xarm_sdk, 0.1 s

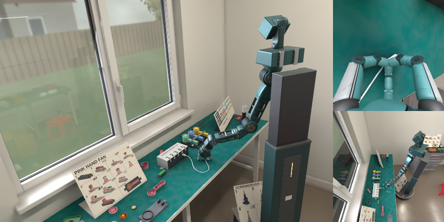R 299 363 766, 50 -20 -84, 6 -96 27, 0, tips 0 -7 135, 6 3 135, -6 4 135. Base. Camera -1171 924 1803, 91 -19 -37, -24 -97 -10
arm.set_servo_cartesian([298.6, 362.5, 765.6, 162.4, -27.9, 11.9])
arm.set_gripper_position(0)
arm.move_thumb(0.0, -6.7, 135.2)
arm.move_index(5.9, 3.4, 135.2)
arm.move_middle(-6.4, 3.7, 134.8)
base.move(0.0, 0.0, 0.0)

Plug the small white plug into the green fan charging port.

arm.set_servo_cartesian([299.8, 359.6, 763.5, 162.0, -27.8, 11.9])
arm.move_thumb(0.0, -5.7, 132.2)
arm.move_index(1.9, 1.4, 130.2)
arm.move_middle(-2.4, 0.7, 130.8)
base.move(0.2, 0.0, 0.0)
